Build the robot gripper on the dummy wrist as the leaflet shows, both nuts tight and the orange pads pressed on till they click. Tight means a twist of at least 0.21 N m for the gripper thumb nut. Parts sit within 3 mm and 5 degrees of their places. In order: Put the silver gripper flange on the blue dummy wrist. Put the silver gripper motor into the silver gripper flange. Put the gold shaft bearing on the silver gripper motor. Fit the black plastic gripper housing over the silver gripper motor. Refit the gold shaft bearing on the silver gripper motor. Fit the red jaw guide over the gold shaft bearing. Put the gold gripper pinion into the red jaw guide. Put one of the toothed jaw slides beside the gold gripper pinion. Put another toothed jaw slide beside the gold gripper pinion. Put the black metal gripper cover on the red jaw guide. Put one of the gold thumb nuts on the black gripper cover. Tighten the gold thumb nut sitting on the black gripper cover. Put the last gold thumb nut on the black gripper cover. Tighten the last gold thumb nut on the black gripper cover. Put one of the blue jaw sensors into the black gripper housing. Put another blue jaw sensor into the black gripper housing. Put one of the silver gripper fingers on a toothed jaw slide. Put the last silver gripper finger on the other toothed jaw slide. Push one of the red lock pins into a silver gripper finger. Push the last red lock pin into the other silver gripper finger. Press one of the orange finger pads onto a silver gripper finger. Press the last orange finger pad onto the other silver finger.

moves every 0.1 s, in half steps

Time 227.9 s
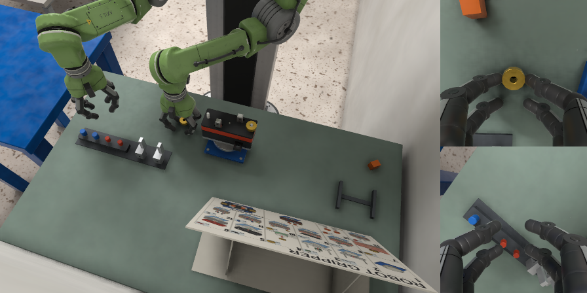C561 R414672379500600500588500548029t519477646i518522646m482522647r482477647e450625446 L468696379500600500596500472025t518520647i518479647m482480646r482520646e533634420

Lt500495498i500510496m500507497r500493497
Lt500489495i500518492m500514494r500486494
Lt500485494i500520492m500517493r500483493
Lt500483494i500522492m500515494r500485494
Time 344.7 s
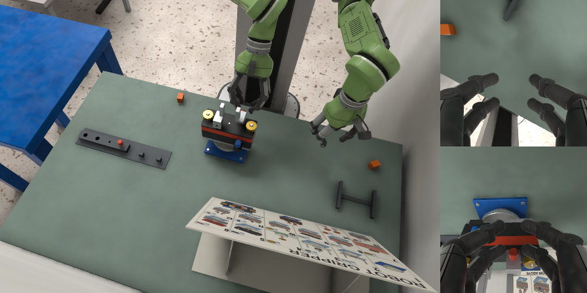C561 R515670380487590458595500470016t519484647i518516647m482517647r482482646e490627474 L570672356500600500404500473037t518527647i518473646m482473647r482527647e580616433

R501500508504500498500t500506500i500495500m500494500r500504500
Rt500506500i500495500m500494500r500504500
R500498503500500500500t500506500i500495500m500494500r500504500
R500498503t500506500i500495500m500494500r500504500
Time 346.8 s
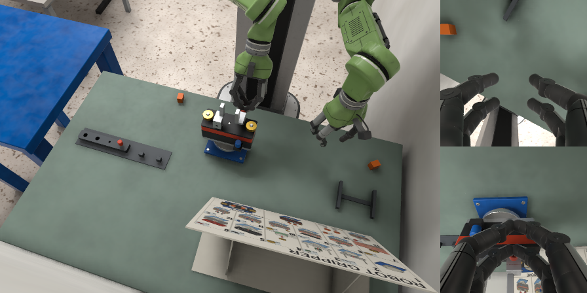C561 R515670379487591460595500470000t519496646i518506647m482504646r482493646e491627472 L570672356500600500404500473037t518527647i518473646m482473647r482527647e580616433

R503498515
R507498536500498500500
R487500543512480497500t500511493i500481489m500483490r500517491
R455498536528456494500t500498498i500497496m500499497r500502497
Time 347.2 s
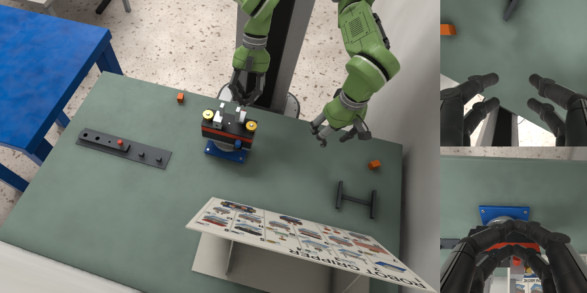C561 R513670385493593465598501481000t519495646i518506647m482504646r482493646e489627477 L570673356500600500404500473037t518527647i518473646m482473647r482527647e580616433

R431498527536442495500t500486500i500512499m500514500r500488500
R423498521541436499500t500484501i500516501m500518501r500485501
R421498514543432506500t500486501
R418498507541432512500i500509501
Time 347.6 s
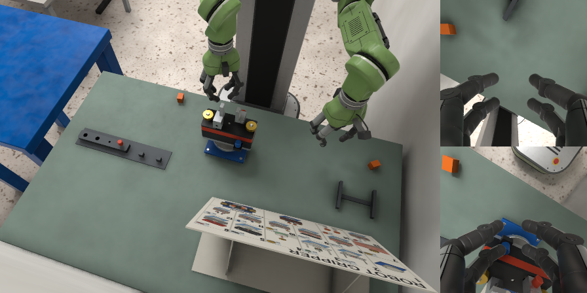C561 R496670390502600494595500530024t519479647i518520647m482520647r482480646e489622471 L570672356500600500404500473037t518527647i518473646m482473647r482527647e580616433

R417500499541432516500
R416498490538432522500
R413498485536432528500
R411498481533432533500
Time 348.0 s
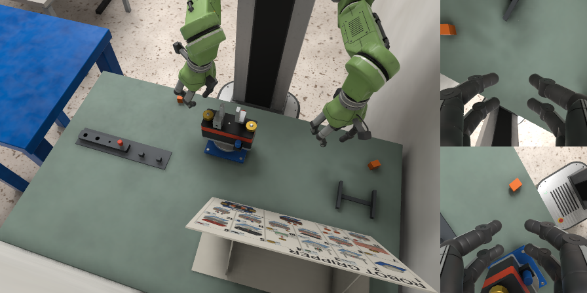C561 R477670388481597518568500573028t519478647i518522647m482522647r482478647e488612455 L570673356500600500404500473037t518527647i518473646m482473647r482527647e580616433

R412498477526432535500
R411500474520432539500
R408506469515432542500
R405510462511430544500
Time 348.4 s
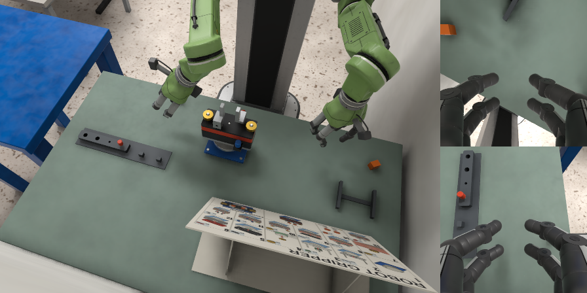C561 R456671381447584513523500597028t519478647i518522647m482522647r482478647e488610449 L570673356500600500404500473037t518527647i518473646m482473647r482527647e580616433

R402516454506430545500e498524519
R398522446500430546500e493530528
R400524443494434543500
R409522444489438540500
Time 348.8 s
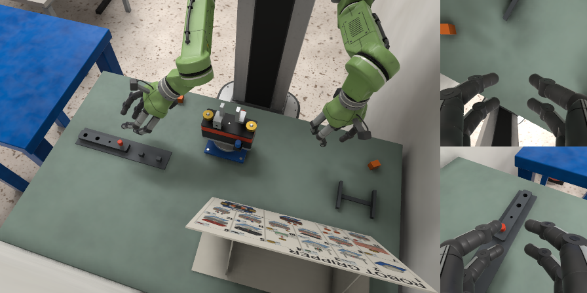C561 R433675367424562481474499597028t519478647i518522647m482522647r482478647e486616454 L570673356500600500404500473037t518527647i518473646m482473647r482527647e580617433

R428518456487448530500
R451514472488462521500
R475506483493478512500
hold
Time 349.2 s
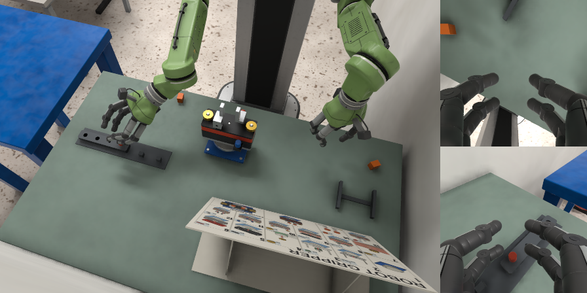C561 R424678361424551460453499588028t519478647i518522647m482522647r482478647e484621458 L570672356500600500404500473037t518527647i518473646m482473647r482527647e580616433

R500498500496496502500
hold
hold
R500516500
